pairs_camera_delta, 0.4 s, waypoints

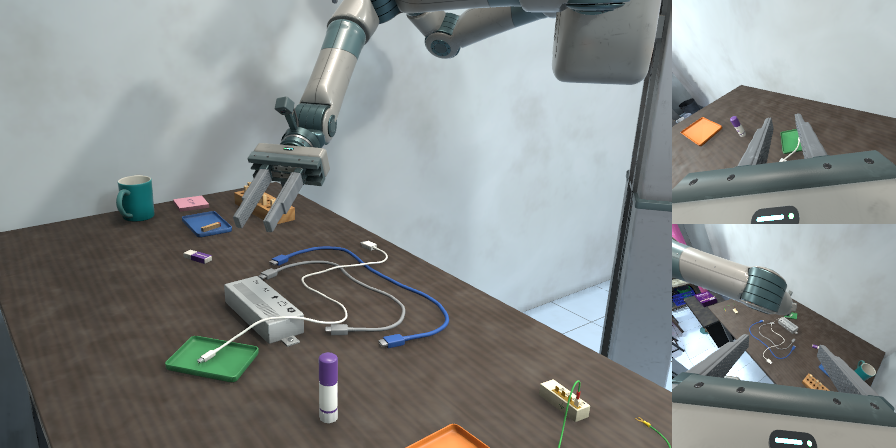R 64 -523 1511, -21 79 -58, -96 -5 28, 128. L -127 -7 1040, -33 68 -65, -93 -12 34, 42. Camera 1369, 0 -93 -36

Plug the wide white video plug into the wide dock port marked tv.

R: position x=+1 y=+0 z=+1 rotation rx=+0.0 ry=+0.0 rz=+0.1 | L: position x=+17 y=-3 z=+27 rotation rx=+0.8 ry=+10.8 rz=+2.7 grip=+4
